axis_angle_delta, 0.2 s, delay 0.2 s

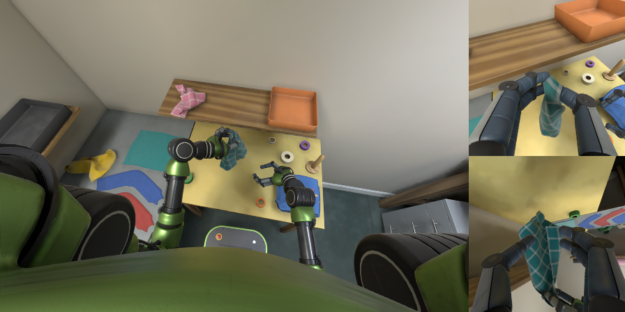R 411 -68 208, 33 70 -63, -91 42 0, 38, tips 0 -27 145, 12 27 146, -12 27 146. L 495 72 356, 82 -33 -47, -44 -88 -16, 0, tips 0 3 141, 12 -4 144, -12 -4 145. Base. Camera 94 8 957, 45 6 -89, 13 -99 0

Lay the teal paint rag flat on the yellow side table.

right position: 2.2 2.5 -1.3; rotation: -0.10 0.05 0.99 10.7; gripper: 3.0; thumb: 0.0 0.3 0.0; index: 0.0 -0.4 0.0; middle: 0.0 -0.4 0.0
left position: 0.0 -0.9 0.1; rotation: 0.00 0.01 -1.00 7.1; thumb: 0.0 -1.3 -0.8; index: 0.0 1.2 -0.6; middle: 0.0 1.2 -0.6
base: 0.0 0.0 0.0
